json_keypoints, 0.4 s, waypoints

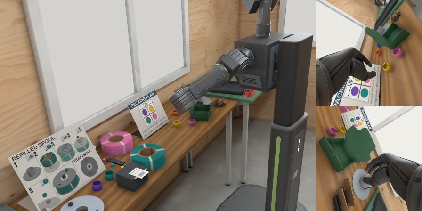R 449 -232 170, 38 -3 -92, 67 70 25, 16, tips 12 25 104, 20 54 106, 5 53 105, -8 34 56, -18 33 51. L 428 174 158, 42 0 -91, -60 75 -28, 7, tips 13 -25 104, 13 -53 105, 5 -37 63, -8 -34 56, -18 -33 50. Base. Camera -648 1423 871, 66 -65 -38, -72 -69 -7
{"right": {"points": [402.7, -228.6, 281.2, 436.8, -244.7, 165.9, 460.6, -219.8, 174.9], "thumb": [12.2, 25.2, 104.1], "index": [19.7, 53.6, 105.5], "middle": [5.4, 53.3, 105.2], "ring": [-8.5, 33.7, 55.8], "little": [-18.0, 32.7, 50.5]}, "left": {"points": [378.0, 174.1, 267.6, 419.8, 183.7, 154.7, 436.0, 163.4, 162.2], "thumb": [12.8, -25.1, 104.4], "index": [13.2, -52.9, 104.9], "middle": [5.3, -36.8, 62.6], "ring": [-8.5, -33.8, 55.8], "little": [-18.1, -33.0, 50.5]}, "base": [0.0, 0.0, 0.000]}

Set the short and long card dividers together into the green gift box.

{"right": {"points": [452.0, -258.5, 219.8, 449.2, -283.3, 101.1, 483.3, -272.6, 103.5], "thumb": [12.3, 25.0, 104.2], "index": [19.7, 53.8, 105.6], "middle": [5.4, 53.4, 105.3], "ring": [-8.5, 33.6, 56.0], "little": [-17.8, 32.8, 50.6]}, "left": {"points": [378.3, 174.1, 267.6, 419.9, 183.7, 154.6, 436.2, 163.3, 162.1], "thumb": [12.9, -25.0, 104.4], "index": [13.1, -53.3, 105.0], "middle": [5.7, -36.7, 62.2], "ring": [-8.5, -33.8, 56.0], "little": [-17.8, -33.0, 50.8]}, "base": [-0.2, 0.0, 0.000]}
